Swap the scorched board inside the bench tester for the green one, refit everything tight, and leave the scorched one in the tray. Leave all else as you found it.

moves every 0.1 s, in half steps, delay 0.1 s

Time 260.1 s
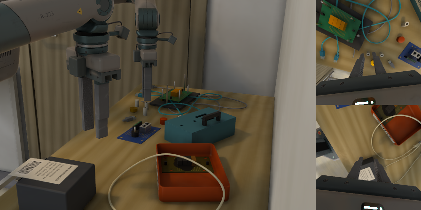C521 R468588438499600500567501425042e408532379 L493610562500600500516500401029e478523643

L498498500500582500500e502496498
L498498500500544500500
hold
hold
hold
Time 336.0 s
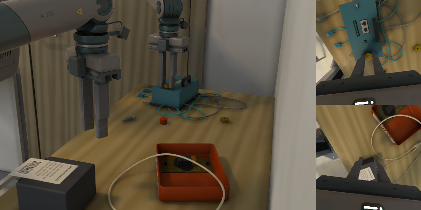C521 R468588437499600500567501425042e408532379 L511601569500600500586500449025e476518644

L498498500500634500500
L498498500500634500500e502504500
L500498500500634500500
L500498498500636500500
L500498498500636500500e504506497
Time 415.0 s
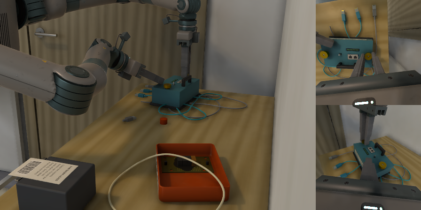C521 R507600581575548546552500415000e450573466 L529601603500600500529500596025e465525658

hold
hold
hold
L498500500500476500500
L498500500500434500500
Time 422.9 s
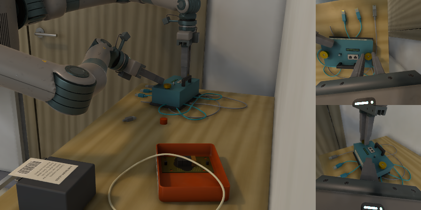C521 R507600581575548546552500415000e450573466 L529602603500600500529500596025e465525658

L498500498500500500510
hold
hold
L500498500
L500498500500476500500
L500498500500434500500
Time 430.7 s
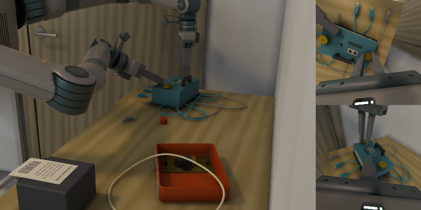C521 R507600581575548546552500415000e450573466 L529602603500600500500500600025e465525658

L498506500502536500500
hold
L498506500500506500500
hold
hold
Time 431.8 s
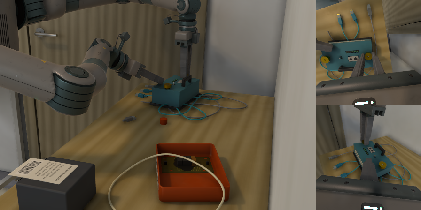C521 R507600581575548546552500415000e450573466 L529602603500600500544500590025e465525658

hold
hold
L498506500500502502510
hold
hold
L498506500500502500500
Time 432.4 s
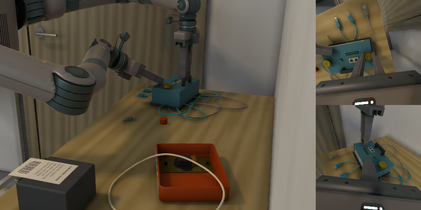C521 R506600581575548546552500415000e450573466 L529602603500600500549500587025e465526658

hold
hold
L498496498500494500500
L498496500500456500500
L498494500500414500500e503490496
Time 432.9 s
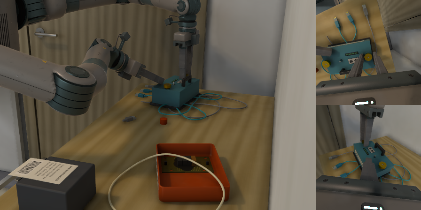C521 R507600581575548546552500415000e450573466 L529603604500600500549500587035e464526658

L498496500500382500500
L500494498500378500500
L498496498500410500500
hold
L498498500502482500500
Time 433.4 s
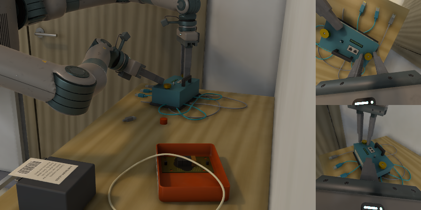C521 R507600581575548546552500415000e450573466 L529602604500600500477500597035e464525658

L500498500500496500495
hold
L500500498500500500495
L498500498
L498500500500500500495
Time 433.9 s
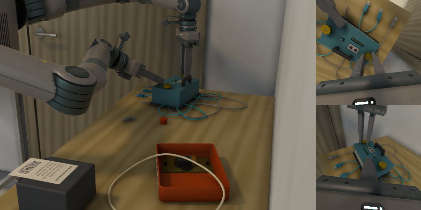C521 R507600581575548546552500415000e450573466 L529602604500600500473500596025e464525658

hold
L498500500500500500495
L498500500500500500504
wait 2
L498502500500518500500
L498502500500534500500
L498504500500550500500
L498506500500552500500
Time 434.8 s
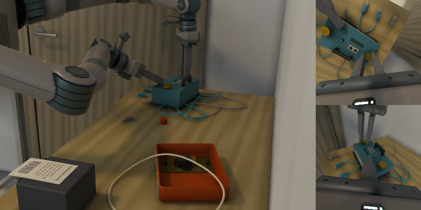C521 R507600581575548546552500415000e450573466 L529602604500600500479500598025e464525658

L498506500500540500500
hold
hold
hold
hold
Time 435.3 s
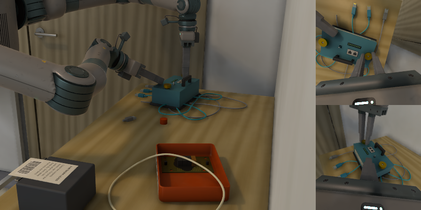C521 R506600581575548546552500415000e450573466 L529602604500600500501500600025e464526659

L498502500
L498498500500504502511
hold
hold
hold
L498494498
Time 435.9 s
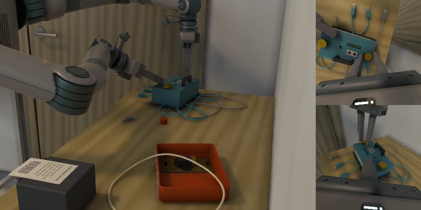C521 R507600581575548546552500415000e450573466 L529602604499600500503500600036e465526658

L498480498e503488496
L495464495500498498500
L487450478500486498500
L479446460502474500500
L476452453502468500500
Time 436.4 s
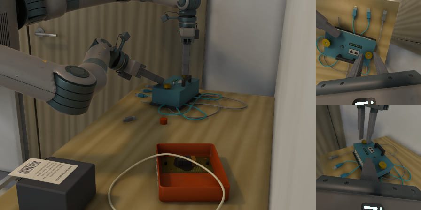C521 R507600581575548546552500415000e450573466 L528597603500600500501500600036e464524659

L476462455500464500500
L484478470500434500500e509488489
L490488485500400500500e503486494
L496496497500374502500
L498498498500362500500
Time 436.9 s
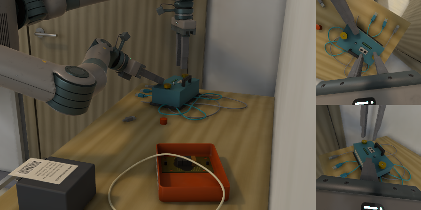C521 R507600581575548546552500415000e450573466 L525590595500600500471500596036e466520656

L500498500500358500500
L500500498500358500500e502496498
L498500500500358500500
L497498496500364500500
L490498485500392500500e505492493
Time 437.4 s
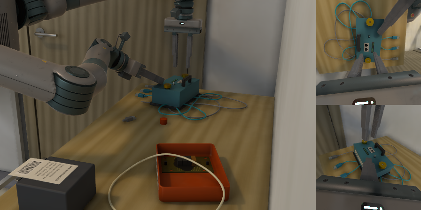C521 R507600581575548546552500415000e450573466 L525590595500600500402500517036e466519656

L484498470500426500500e509488489
L474500453500448500500
L468498440500456500500
L463500434500454500500
L463500430500454500500
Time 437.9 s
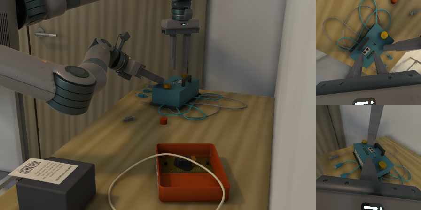C521 R507600581575548546552500415000e450573466 L521590589500600500409500459036e467517654

L460508427500462500500
L460514425498474500500e529488462
L463518430498486502500e528488464
L469518446
L479512466
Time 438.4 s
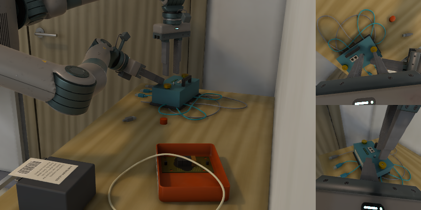C521 R507600581575548546552500415000e450573466 L513592574500600500421500438036e473515647

hold
L495500495
hold
hold
hold
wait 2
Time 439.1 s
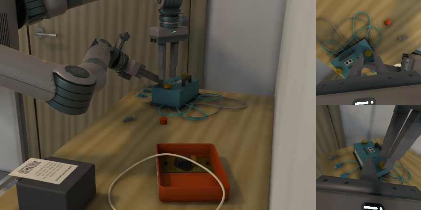C521 R507600581575548546552500415000e450573466 L511594569499600500422499438036e475514645

L500498498
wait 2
L500516498500496498503
L500532498
L500544500500494500500
L500544500
L500532500500496500500
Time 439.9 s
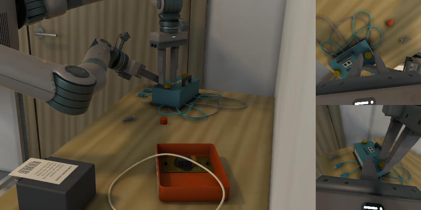C521 R507600581575548546552500415000e450573466 L511599569500600500423500436039e475516645

hold
hold
L498498498500500500495
hold
L500498498500500500495
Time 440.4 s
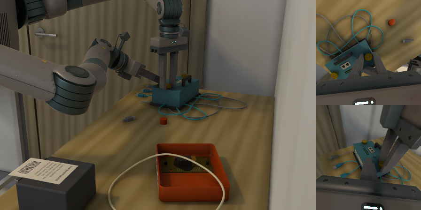C521 R507600581575548546552500415000e450573466 L511602569500600500424500435034e476518644

hold
L500500500502500500495
hold
L498500500500500500495
hold
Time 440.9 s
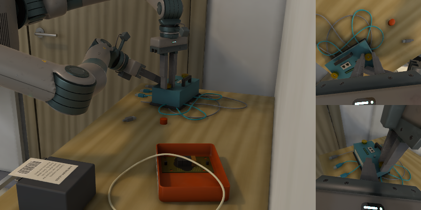C521 R507600581575548546552500415000e450573466 L511602569500600500424500435025e476518644

L498500500500500500495
L498500500500500500504
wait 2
L498500500500528500500
L498502500500556500500e501496496
L498504500500578500500
L498504500500580500500
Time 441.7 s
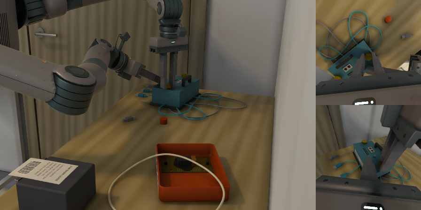C521 R507600581575548546552500415000e450573466 L511602569500600500414500449025e476518644

L500504500500560500500
hold
hold
hold
hold
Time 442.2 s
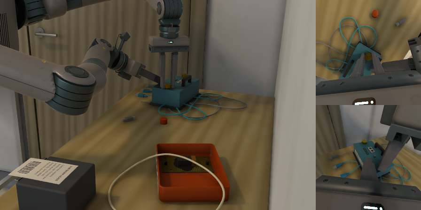C521 R506600581575548546552500415000e450573466 L511602569500600500402500478025e476518644

L500502500
L500500500500502500510
hold
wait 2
L498496500
hold
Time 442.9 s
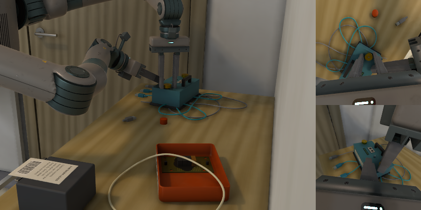C521 R507600581575548546552500415000e450573466 L511602569500600500402500479035e476518644

hold
hold
R493502493 L498484498
R486486488 L497470494
R471462480495500507500e512462486 L496460470
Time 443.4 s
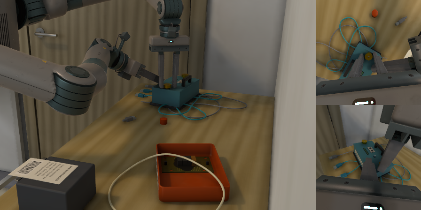C521 R506600581575549546552500415000e450573466 L511601569500600500402500479035e476518644

R458438473493500511500e516446486 L492462441500496500505
R443434465488500520500e520428485 L488486411500494500500
R434446458484500530500 L486518393502492500500
R427464451479500537500 L485548387500492500500e557502400
R424478447475500540540 L487562389500492500500
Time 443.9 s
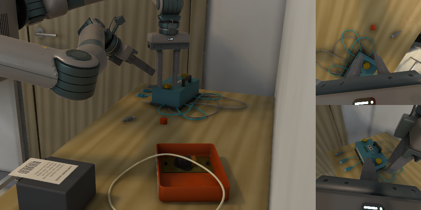C521 R497590574568561541552501414000e453562463 L510598554500600501403500476040e481514635

R424488442475500540540 L486564393498492498500
R421494440475498540536 L485560399500492498500
R421498436475500540500 L487548419
R421500434475500542500 L492534441498496498500
R421502434475500542500e503470492 L494518467498498500500
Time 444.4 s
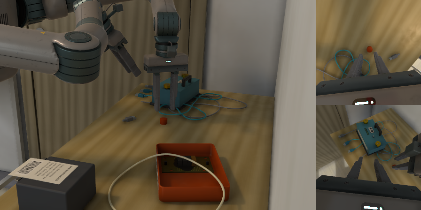C521 R483588564550581530552500415043e455551461 L508610535500600501404500471040e492517614

R421502434475500542500e504452481
R421500434475500540500e503440479 L497500496
R420498432475500540500e503430475
R420496432475500542500e499432478 Le500494498
R423496434475500540500e497430480
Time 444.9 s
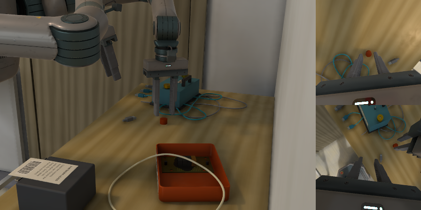C521 R465588548521597513552500415043e456541458 L508613531500600500405500470040e493519610

R434494442478500535500e498436482
R445498453484500528500e496456488
R466494472e499480490
R482500484495500509500e499498496 Le502506498
R493498495
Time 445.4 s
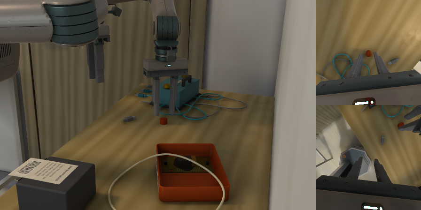C521 R454588538501600501552500415043e455530454 L508613531500600500405500470040e493517610

hold
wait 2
R496498499
hold
R496498497 L496498499
hold
